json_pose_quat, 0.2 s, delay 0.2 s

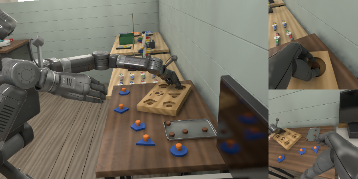R 461 -20 1096, -24 73 -64, 96 29 -2, 96, tips 15 -12 123, 21 106 124, 4 106 125, -13 107 122, -28 104 102. L 632 637 859, 55 10 -83, 17 -99 0, 7, tips 16 -31 124, 15 -63 125, 7 -43 69, -10 -41 61, -22 -40 55. Camera 878 -621 1377, -36 85 -38, 93 35 -8
{"right": {"position": [0.461, -0.020, 1.096], "rotation": [0.349, -0.544, -0.723, -0.245], "gripper": 0.096, "thumb": [0.015, -0.012, 0.123], "index": [0.021, 0.106, 0.124], "middle": [0.004, 0.106, 0.125], "ring": [-0.013, 0.107, 0.122], "little": [-0.028, 0.104, 0.102]}, "left": {"position": [0.632, 0.637, 0.859], "rotation": [0.025, -0.953, -0.082, -0.291], "gripper": 0.007, "thumb": [0.016, -0.031, 0.124], "index": [0.015, -0.063, 0.125], "middle": [0.007, -0.043, 0.069], "ring": [-0.010, -0.041, 0.061], "little": [-0.022, -0.040, 0.055]}}

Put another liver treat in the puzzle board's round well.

{"right": {"position": [0.461, -0.021, 1.096], "rotation": [0.349, -0.543, -0.723, -0.246]}, "left": {"position": [0.633, 0.637, 0.857], "gripper": 0.006, "middle": [0.007, -0.044, 0.069], "little": [-0.021, -0.040, 0.055]}}
